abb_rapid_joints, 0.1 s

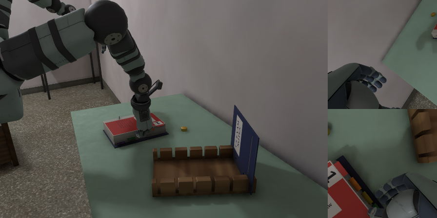R joints 116 21 43 102 35 -17 79, 487 -63 68, 1 78 -63, 5 -63 -78, 19, tips 12 24 105, 18 56 105, 3 55 106, -10 58 102. L joints 170 22 -32 107 -18 -28 -42, 466 402 277, -1 0 -100, -96 26 1, 50, tips 13 -8 105, 18 -70 105, 3 -71 105, -10 -71 102. Torso joints 672. Base. Camera 171 -893 488, 41 83 -37, 89 -46 -4
T_ROB_R: MoveAbsJ [116.1,21.5,43.3,101.7,35.0,-17.2,78.8], vmax, fine, tool0;
T_ROB_R: g_MoveTo 18.6;
T_ROB_R: Set_thumb [12.5,24.3,104.5];
T_ROB_R: Set_index [17.8,55.7,105.0];
T_ROB_R: Set_middle [3.0,55.3,105.7];
T_ROB_R: Set_ring [-9.7,58.0,101.7];
T_ROB_L: MoveAbsJ [169.7,22.0,-31.8,107.4,-18.1,-27.7,-42.1], vmax, fine, tool0;
T_ROB_L: g_MoveTo 49.7;
T_ROB_L: Set_thumb [12.5,-8.1,104.6];
T_ROB_L: Set_index [17.6,-70.3,105.2];
T_ROB_L: Set_middle [3.4,-70.5,105.4];
T_ROB_L: Set_ring [-10.4,-71.0,102.2];
Set_torso [672.4];
Set_base [0.0,0.0,0.0];

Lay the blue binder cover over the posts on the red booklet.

T_ROB_R: MoveAbsJ [122.0,22.7,44.0,102.5,38.9,-21.8,77.4], vmax, fine, tool0;
T_ROB_R: g_MoveTo 18.7;
T_ROB_R: Set_thumb [12.8,24.0,104.5];
T_ROB_R: Set_index [17.7,55.8,105.1];
T_ROB_R: Set_middle [3.0,56.0,105.0];
T_ROB_R: Set_ring [-9.7,56.5,102.1];
T_ROB_L: MoveAbsJ [169.8,22.0,-31.9,107.4,-18.2,-27.7,-42.1], vmax, fine, tool0;
T_ROB_L: g_MoveTo 49.8;
T_ROB_L: Set_thumb [12.6,-7.8,104.6];
T_ROB_L: Set_index [17.6,-70.4,105.2];
T_ROB_L: Set_middle [3.5,-70.6,105.4];
T_ROB_L: Set_ring [-10.4,-70.9,102.1];
Set_base [0.1,0.0,0.0];
